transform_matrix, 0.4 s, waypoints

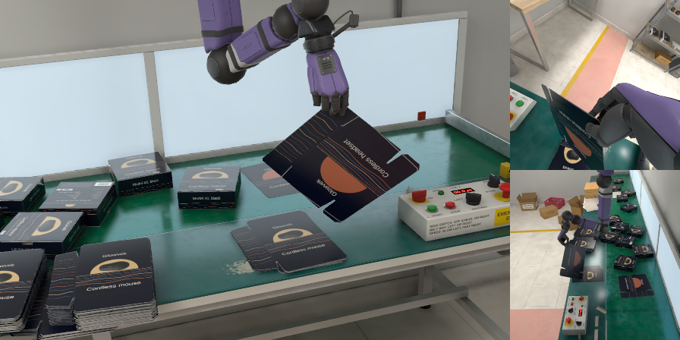R 246 -258 369, 10 41 -91, 14 -91 -40, 0, tips 15 37 122, 23 53 120, 6 45 122, -8 29 64, -17 31 56. Base. Camera 25 -1637 822, 3 92 -39, 100 -5 -5
matrix: 0.984 0.144 0.101 0.246 0.090 -0.906 0.413 -0.258 0.151 -0.397 -0.905 0.369; gripper: 0.000; thumb: 0.015 0.037 0.122; index: 0.023 0.053 0.120; middle: 0.006 0.045 0.122; ring: -0.008 0.029 0.064; little: -0.017 0.031 0.056
base: 0.000 0.000 0.000

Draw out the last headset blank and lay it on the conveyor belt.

matrix: 0.970 0.216 0.114 0.306 0.140 -0.874 0.465 -0.172 0.201 -0.435 -0.878 0.369; thumb: 0.011 0.058 0.112; index: 0.023 0.050 0.119; middle: 0.004 0.034 0.116; ring: -0.008 0.029 0.063; little: -0.017 0.031 0.057
